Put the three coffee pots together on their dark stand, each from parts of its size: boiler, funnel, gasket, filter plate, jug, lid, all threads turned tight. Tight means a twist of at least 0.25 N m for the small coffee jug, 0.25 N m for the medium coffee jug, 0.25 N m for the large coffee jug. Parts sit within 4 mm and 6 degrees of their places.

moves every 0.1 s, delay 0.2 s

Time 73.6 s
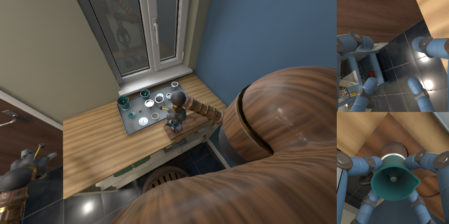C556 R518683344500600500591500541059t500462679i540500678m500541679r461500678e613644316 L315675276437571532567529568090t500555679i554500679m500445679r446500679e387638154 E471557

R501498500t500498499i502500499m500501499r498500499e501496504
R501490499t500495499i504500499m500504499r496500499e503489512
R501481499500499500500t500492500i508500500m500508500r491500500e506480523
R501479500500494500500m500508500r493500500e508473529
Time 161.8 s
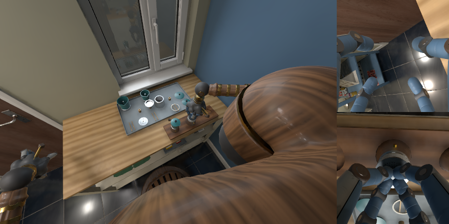C556 R552685362500600500404500527006t500487678i513500678m500513678r487500678e646587324 L315675276437570532567529568090t500555679i554500679m500445679r446500679e387638153 E471557

hold
R500502499
R500507499
R500509499
R501508500
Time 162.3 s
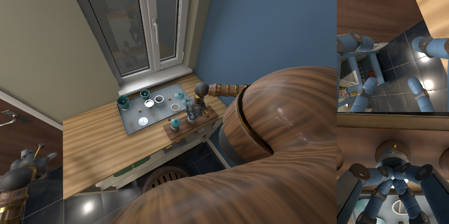C556 R552686362500600500404500528006t500487678i513500678m500513678r487500678e646589325 L315675276437570532567529568090t500555679i554500679m500445679r446500679e387638153 E471557

R501505500
Rt500505497i495499497m501493496
R501502499
hold
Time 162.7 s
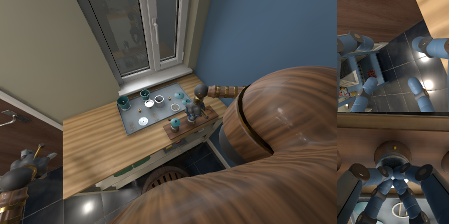C556 R552688362500600500404500527006t500487678i513500678m500513678r487500678e646590325 L315675276437570532567529568090t500555679i554500679m500445679r446500679e387638154 E471557

hold
R501501499t500502499i497500499m500496498r502500499
R501500499t500500501i499500500m499500500r500500501
R501499499t500499500i501500500m500501500r499500500
R501498499t500498500i502500500m500502500r498500500
R501497499t500498499i502500499m500502499r497500499
R500496499t500497500i503500500m500503500r497500500
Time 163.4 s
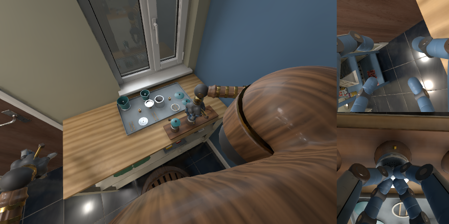C556 R552688362500600500404500527008t500486679i514500679m500514679r486500679e646590324 L315675276437570532567529568090t500555679i554500679m500445679r446500679e387638153 E471557

R500497499t500491500i509500500m500509500r491500500
R500498499t500491501i509500501m500509501r491500501
hold
Ri504500501m500504501
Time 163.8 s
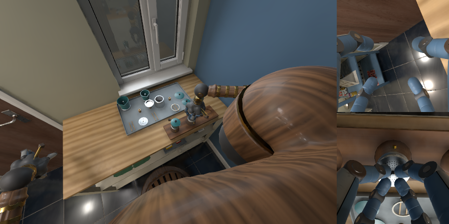C556 R552687362500600500404500527023t500478678i521500678m500521678r479500678e646589324 L315675276437570532567529568090t500555679i554500679m500445679r446500679e387638153 E471557

R500498499t500498500i503500500m500503500r497500500
R500489499t500493500i508500500m500508500r492500500
R500478500t500487500i513500500m500513500r487500500
R496471502500499500500t500483500i517500500m500517500r483500500
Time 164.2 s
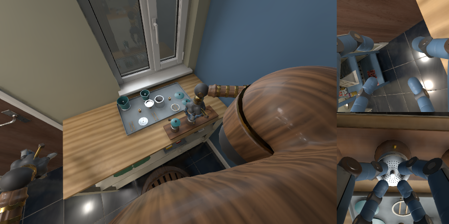C556 R552685362500600500404500527033t500474679i526500679m500526679r474500679e646588324 L315675276437570532567529568090t500555679i554500679m500445679r446500679e387638153 E471557

R491471504500498500500t500482500i518500500m500518500r482500500e496481514
R484479509500493500500t500483500i519500500m500519500r481500500e488485523
R477488514500488500500t500487500i515500500m500515500r485500500
R468496519499484500500
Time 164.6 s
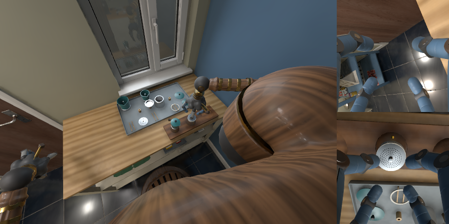C556 R549674364500600501403500525069t500455679i544500679m500543678r456500679e646582328 L315675276437570532567529568090t500555679i554500679m500445679r446500679e387638154 E471557

R462501523500482500500
R459503525500482500500
R459503524500482500500
R459502524501482501500
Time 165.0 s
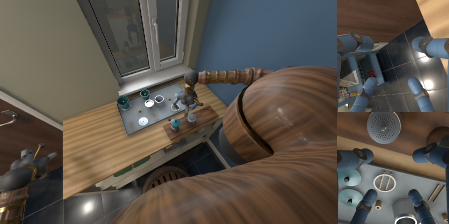C556 R535673373500600500400500500091t500445679i555500679m500555679r445500679e634580343 L315675276437571532567529568090t500555679i554500679m500445679r446500679e387638153 E471557

R460502524501482501500e461499531
R460502524501482501500e458497530
R460502525501482501500
R460502525501482500500
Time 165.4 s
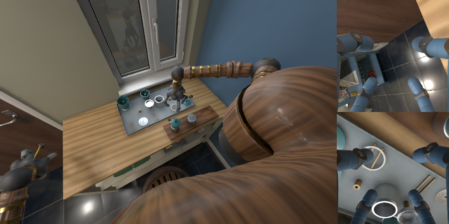C556 R516675384500600499404500472091t500445679i556500679m500556679r444500679e617581358 L315675275437570532567529568090t500555679i554500679m500445679r446500679e387638153 E471557

R460502524501483500500
R460503524501483501500
R460503525501482501500e457500517
R461502525501482501500e455497516
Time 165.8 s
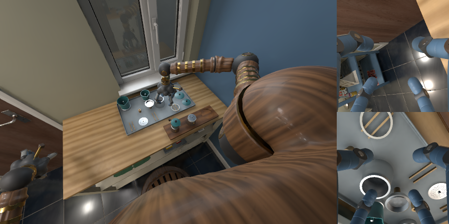C556 R498676396500600499415500447091t500445679i556500679m500556679r444500679e598581369 L315675275437571532567529568090t500555679i554500679m500445679r446500679e387638153 E471557

R461502525501482501500
R461502524501482500500
R460503524501482500500
R460503525501483501500
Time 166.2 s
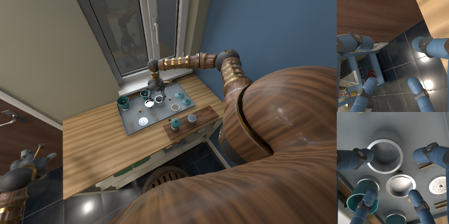C556 R480678407500600499434499425091t500445679i556500679m500556679r444500679e579581376 L315675275437571532567529568090t500555679i554500679m500445679r446500679e388638153 E471557

R461503525501483501500e453502503
R463502524501483501500e450501502
R466501522502484501500e455503499
R475502516502488501500e464504498
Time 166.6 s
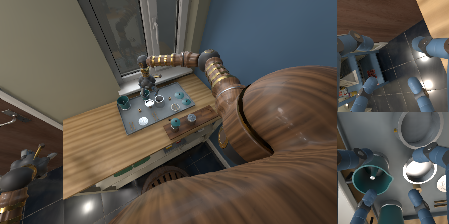C556 R462679418500600498457499410091t500445679i556500679m500556679r444500679e558583378 L315675275437571532567529568090t500555679i554500679m500445679r446500679e388638152 E471557

R485501511501493500500
R494500506501497500500
R500499501
R503499499501500501500
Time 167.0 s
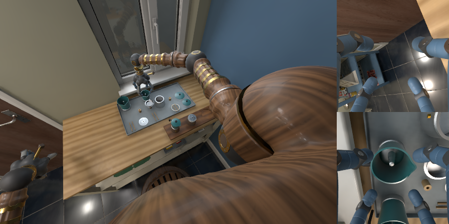C556 R452680425501600499472499404091t500445679i556500679m500556679r444500679e541584378 L316675275437571532567529568090t500555679i554500679m500445679r446500679e388638152 E471557

R502499500
hold
R501501500
R502507500
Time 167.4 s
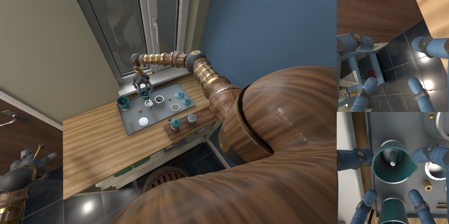C556 R451680425500600500472500404091t500445679i556500679m500556679r444500679e541584378 L316675275437571532567529568090t500555679i554500679m500445679r446500679e388638152 E471557

R504515500
R503519499
R502519499
R502517500
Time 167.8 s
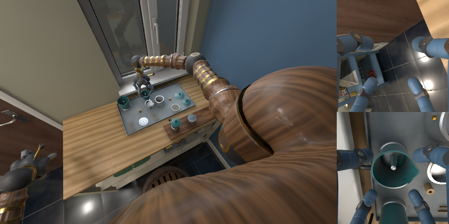C556 R452686425500600499472499404091t500445679i556500679m500556679r444500679e541587377 L316675275437571532567529568090t500555679i554500679m500445679r446500679e388638152 E471557

R502516499e493509497
R501510499e493504498
hold
hold
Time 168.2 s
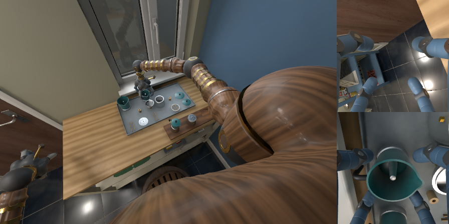C556 R452693425500600499472499404091t500445679i556500679m500556679r444500679e539590376 L316675275437571532567529568090t500555679i554500679m500445679r446500679e388638152 E471557

hold
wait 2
R502499499
hold
hold
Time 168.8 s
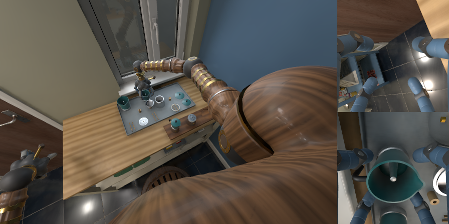C556 R452693425500600500472500404091t500445679i556500679m500556679r444500679e539590376 L316675275437571532567529568090t500555679i554500679m500445679r446500679e388638152 E471557

hold
Rt500505500i496500500m500496500r505500500
hold
Rt500505500i496500500m500496500r505500500
Rt500505500i496500500m500496500r505500500
Rt500505500i496500500m500496500r505500500
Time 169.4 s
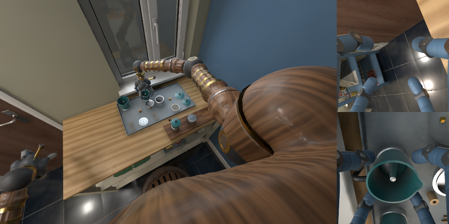C556 R452693425500600500472500404084t500449679i553500679m500553678r448500679e539590376 L316675275437571532567529568090t500555679i554500679m500445679r446500679e388638152 E471557

Rt500505500i496500500m500496500r505500500
Rt500500499i496500500m500501500r499500500
Rt500500499i496500500m500501500
Rt500508498i492500498m500490498r511500497
Rt500516495i483500494m500480494r522500493
Rt500521493i475499490m500472490r530500489
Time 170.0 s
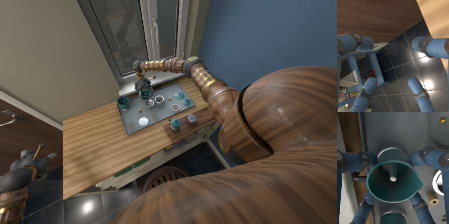C556 R452693425500600500472500404079t500452679i548500679m500551679r450500679e539590376 L316675275437571532567529568090t500555679i554500679m500445679r446500679e388638152 E471557

hold
Rm499473490
hold
R502498500
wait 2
R502489497
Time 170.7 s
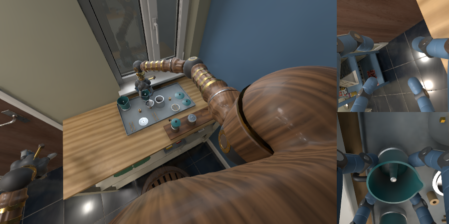C556 R452693425500600500472500404074t500455678i546501678m501548678r453500679e539590376 L316675275437571532567529568090t500555679i554500679m500445679r446500679e388638152 E471557

R503477496
R503464497
R503456497e506476506
R507454496t500518493m498473490e510474506
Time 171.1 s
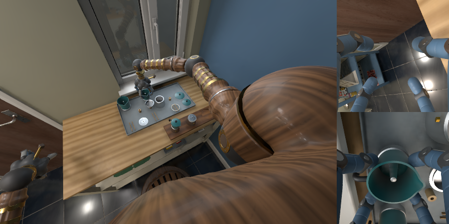C556 R453686424500600500472500404074t500455678i546501678m501548678r453500679e543586377 L316675275437571532567529568090t500555679i554500679m500445679r446500679e388638152 E471557

R512459493500499500500e517479504
R522469487499494500500e525485503
R531479481499488500500e535489501
R540488476499486500500e543491499
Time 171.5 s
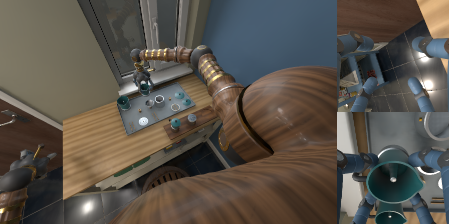C556 R456668422500600501474501403074t500455678i546501678m500548678r453500679e553576380 L316675275437571532567529568090t500555679i554500679m500445679r446500679e388638152 E471557

R545494473499485500500e547495496
R547497472499485500500e546497494
R547497471499485500500e545494492
R547497471499485499500e546494489
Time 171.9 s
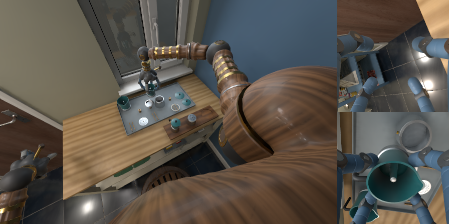C556 R471663413499600501492501400074t500455678i546501678m500548678r453500679e569573379 L316675275437571532567529568090t500555679i554500679m500445679r446500679e388638152 E471557

R547497471499485499500m497473490e544494487
R546497471499485500500e543493485
R546498471499485500500
R547498471499485499500
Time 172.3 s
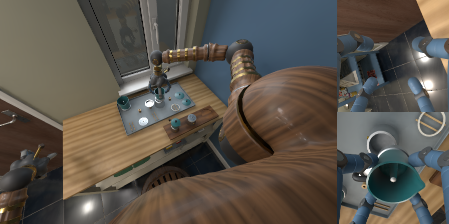C556 R494662399500600501518501402074t500455678i546501678m500548678r453500679e595568372 L315675275437571532567529568090t500555679i554500679m500445679r446500679e388638153 E471557

R547497471499486499500
R546496471499486500500e542490475
R546497471499485500500e540489473
R546497471499485499500e538490472
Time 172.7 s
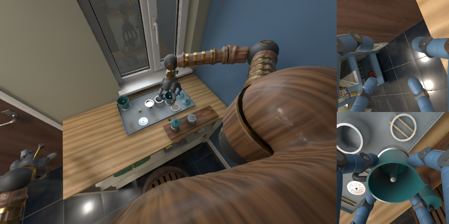C556 R514660387500600501540501408074t500455678i546501678m500548678r453500679e615565361 L315675275437570532567529568090t500555679i554500679m500445679r446500679e387638153 E471557

R545497472499485499500e537490469
R545497471499486500500e537486465
R545497471499486500500e534486463
R541500475499486499500
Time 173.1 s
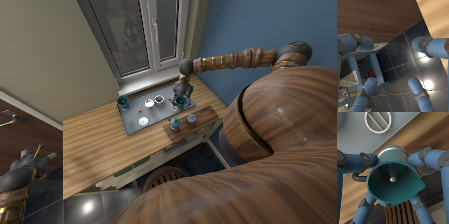C556 R531660376500600501558501418074t500455678i546501678m500548678r453500679e629561351 L315675275437570532567529568090t500555679i554500679m500445679r446500679e387638153 E471557

R534506478499488499500
R524514485499492500500
R514521491i476497491m497473490r528501489
R507523495500499499500
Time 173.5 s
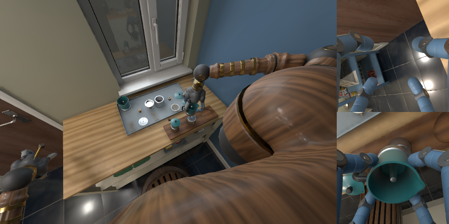C556 R550661364500600500574500433074t500455678i546501678m500548678r453500679e644558333 L315675276437570532567529568090t500555679i554500679m500445679r446500679e387638154 E471557

R502519498
R500510499
hold
hold
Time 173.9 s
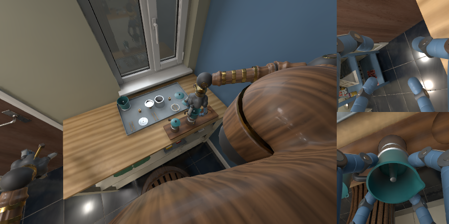C556 R552670362500600500576500435074t500455678i546501678m500548678r453500679e645562332 L315675276437571532567529568090t500555679i554500679m500445679r446500679e387638153 E471557

hold
hold
hold
R500500499
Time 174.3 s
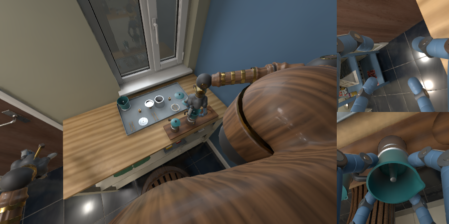C556 R553671362500600500576500434073t500455678i546499678m499548678r453499679e645563332 L315675276437570532567529568090t500555679i554500679m500445679r446500679e387638153 E471557

R499500499
Ri476500491
hold
hold
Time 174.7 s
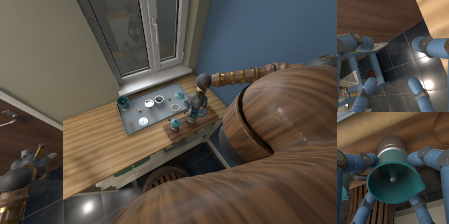C556 R552671362500600500575499434073t500455678i546499678m498548678r453500678e644563332 L315675276437570532567529568090t500555679i554500679m500445679r446500679e387638153 E471557

R500503498
R500507498i476501491m500473490
R500509498
R500510499
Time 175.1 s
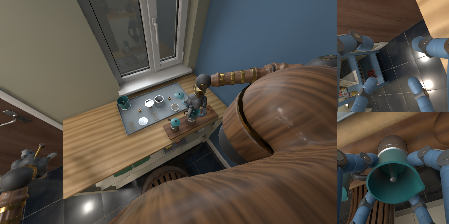C556 R552672362501600500575499434073t500455678i546499678m498548678r453500678e644564333 L315675276437570532567529568090t500555679i554500679m500445679r446500679e387638153 E471557

R500509499
R500506499
hold
R501502499
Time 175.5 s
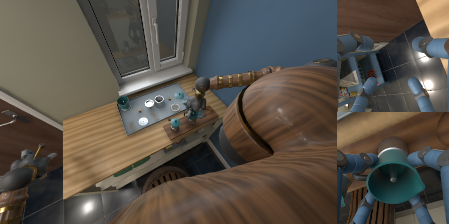C556 R552677362501600500576499434073t500455678i546499678m499548678r454500678e644567333 L315675276437570532567529568090t500555679i554500679m500445679r446500679e387638153 E471557

hold
hold
R501502499500512501500t499517494i476502491m501473490
R501502500500526501500
R501503499500538500500
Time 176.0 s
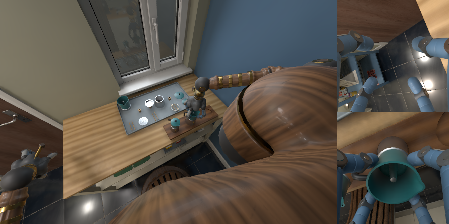C556 R552677362500600500574499433073t500455678i546499678m499548678r454500678e644567333 L315675276437571532567529568090t500555679i554500679m500445679r446500679e387638153 E471557

R501503499501547500500
R501503499501552500500
R501504499500553500500
R501504499500552500500
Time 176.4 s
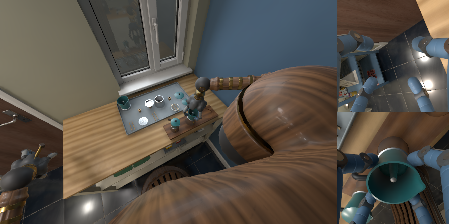C556 R552677362500600500521500402073t500455678i546499678m499548678r454500678e646576329 L315675276437571532567529568090t500555679i554500679m500445679r446500679e387638154 E471557

R501504499500552500500t499517494i475504491r526501490
R501504499500552500500
R501504498500552500500
R501504498500552500500
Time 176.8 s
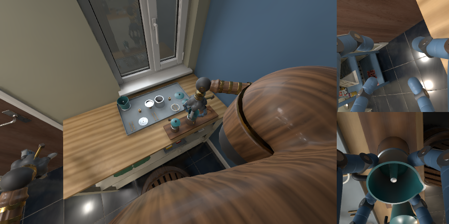C556 R553677363500600500445499416073t500456678i546499678m499548678r454500678e647589323 L315675276437571532567529568090t500555679i554500679m500445679r446500679e387638154 E471557

R501504498500552500500
R501504498500552499500
R500504498500552499500
R500504499500552500500t499517494m502474490
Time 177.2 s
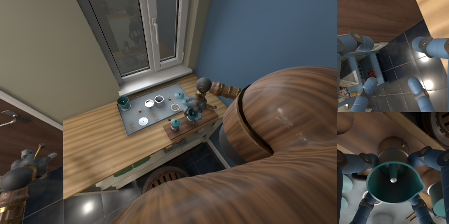C556 R553677362499600500402499480073t500456678i546499678m499548678r454500678e646603315 L315675276437571532567529568090t500555679i554500679m500445679r446500679e387638154 E471557

R500504499500552500500
R500504498500552500500
R500504499500552500500
R499504499499552500500
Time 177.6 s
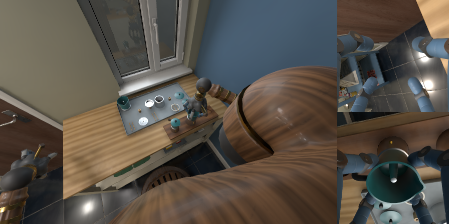C556 R553677362499600501423499564073t500456678i546499678m499548678r454500678e639623306 L315675276437571532567529568090t500555679i554500679m500445679r446500679e387638154 E471557

R499504499499552499500t499517494i475505490m502473490r526500490
R499504499500551499500
R500504499500551500500
R500504499500550500500e479525489
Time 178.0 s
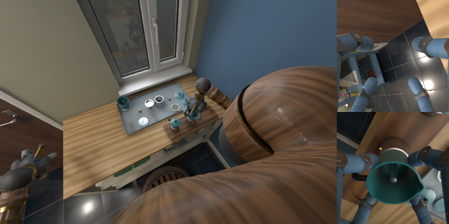C556 R552677362500600500491500600073t500456678i546500678m499548678r454500678e629639299 L315675276437571532567529568090t500555679i554500679m500445679r446500679e387639154 E471557

R500504500500549500500e492509498
R500504500500548500500e498502500
R500504500500547500500e499500500
R500504500500547501500e499499500
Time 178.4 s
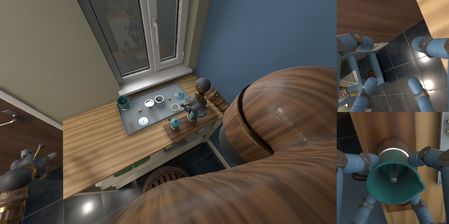C556 R552677362501600501561499579073t500456678i546500678m499548678r454500678e623645297 L315675276437571532567529568090t500555679i554500679m500445679r446500679e387638154 E471557

R501504500500547501500e500500499
R501504500500543500500e504496501
R501504500500536500500e511488505
R501504500500525501500t499516494m504473490e514485506
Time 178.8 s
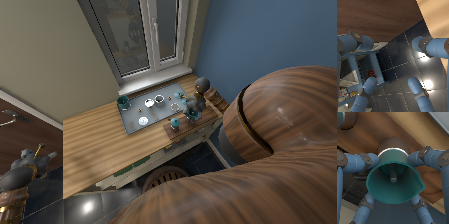C556 R552677362501600500598499522073t500456678i546500678m499548678r454500678e624644297 L315675276437571532567529568090t500555679i554500679m500445679r446500679e387638154 E471557

R501504500500512501500e508492503
hold
hold
R501502499t499513496i480504493m503478493r521500493e504496500
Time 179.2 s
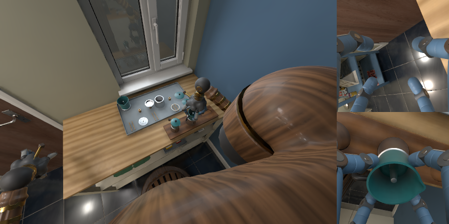C556 R552677362501600500600499499073t500456678i546500678m499548678r454500678e627640300 L315675276437570532567529568090t500555679i554500679m500445679r446500679e387638154 E471557

Rt500505499i492502498m501491498r508500498e507491503
R501500500t500499500i500500501m500500501r499500500e508489504
Rt500499500i501500500m500501500r499500500e508489504
R502500499t500498500i501500500m500501500r499500500
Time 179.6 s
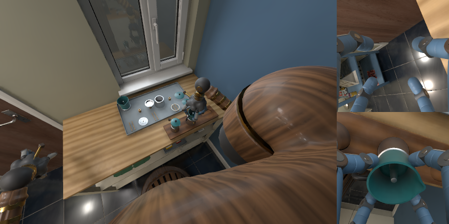C556 R552677362501600500600499499074t500455679i547500678m499549678r453500678e629638300 L315675276437571532567529568090t500555679i554500679m500445679r446500679e387638154 E471557

R502498499t500498499i502500499m500502499r499500499
R501489499t500494500i505500500m500505500r496500500e507488509
R501480499500499500500t500491500i507500500m501506500r493500500e514475518
R501478499500494500500t500493501m501504501e518466521
